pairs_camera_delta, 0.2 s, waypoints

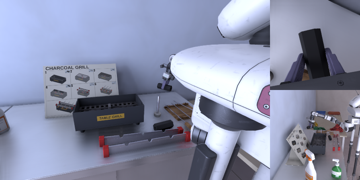R 228 -27 1051, -22 84 50, 62 -28 73, 44. Base. Camera 479, 1 -93 -36

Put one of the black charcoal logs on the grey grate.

position x=-46 y=+6 z=-39 rotation rx=-0.3 ry=-7.1 rz=-2.4 grip=-10 | base forward=+0 left=+0 turn_left=+0.0
